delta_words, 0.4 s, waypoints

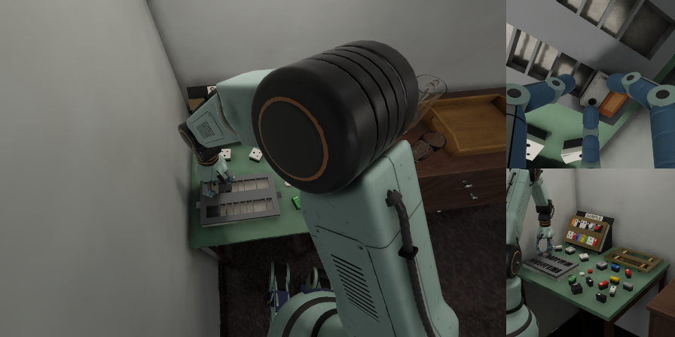R -123 605 283, 1 100 -8, -99 -1 -13, 35, tips 0 -26 146, 23 14 147, -21 12 147. Base. Camera 666, 0 87 50, 100 0 0

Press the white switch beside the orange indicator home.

R right 36 up 17 cw 16 open 15t500497499i505502500m492504501 B500500500
